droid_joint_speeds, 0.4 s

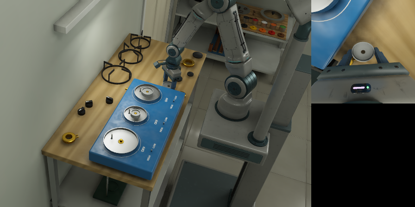R joints 22 23 6 135 -6 21 -54, 394 -98 37, 0 0 -100, 70 -72 0, 67. Torso joints 538. Base. Camera 143 1412 1246, 15 -74 -66, -95 -29 11

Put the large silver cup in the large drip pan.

[-0.06, -0.46, 0.14, -0.09, 0.13, 0.55, 0.08, 0.48, 0.000, 0.000, 0.000, 0.000]
